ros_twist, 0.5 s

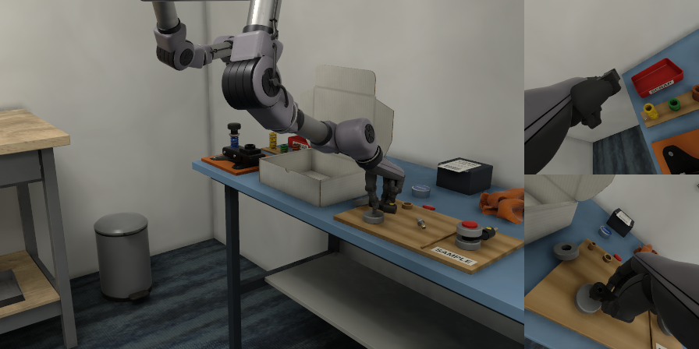R 270 -348 867, 3 -1 -100, 98 -19 3, 15, tips 15 33 124, 22 64 125, 5 62 125, -12 42 56, -28 39 51. L 592 425 1006, 0 0 -100, -100 0 0, 0, tips 55 -91 68, 30 -143 97, 5 -40 64, -20 -145 97, -44 -122 85. Base. Camera -855 -1005 1342, 69 66 -30, 69 -73 -1

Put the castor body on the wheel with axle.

right_twist: {linear: {x: 0.000, y: 0.001, z: -0.041}, angular: {x: 0.01, y: -0.02, z: 0.00}}
right_gripper: {position: 0.000}
right_thumb: {thumb_x: 0.000, thumb_y: 0.000, thumb_z: 0.000}
right_index: {index_x: 0.000, index_y: 0.000, index_z: 0.000}
right_middle: {middle_x: 0.000, middle_y: 0.000, middle_z: 0.000}
right_ring: {ring_x: 0.000, ring_y: 0.000, ring_z: 0.000}
right_little: {little_x: 0.000, little_y: 0.000, little_z: 0.000}
left_twist: {linear: {x: 0.000, y: 0.000, z: 0.000}, angular: {x: 0.00, y: 0.00, z: 0.00}}
left_gripper: {position: 0.000}
left_thumb: {thumb_x: 0.000, thumb_y: 0.000, thumb_z: 0.000}
left_index: {index_x: 0.000, index_y: 0.000, index_z: 0.000}
left_middle: {middle_x: 0.000, middle_y: 0.000, middle_z: 0.000}
left_ring: {ring_x: 0.000, ring_y: 0.000, ring_z: 0.000}
left_little: {little_x: 0.000, little_y: 0.000, little_z: 0.000}
cmd_vel: {linear: {x: 0.000, y: 0.000}, angular: {z: 0.000}}
